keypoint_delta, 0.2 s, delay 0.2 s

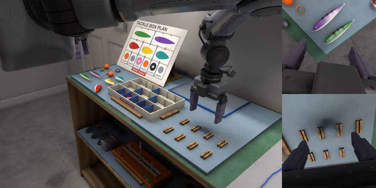R 222 412 683, 0 100 0, 63 0 -78, 93. L -308 371 1211, 16 98 -11, -17 -9 -98, 94. Base. Camera 510, 0 45 89, 100 -1 0

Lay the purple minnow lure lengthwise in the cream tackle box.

R500500500 L534517491453507515521496492
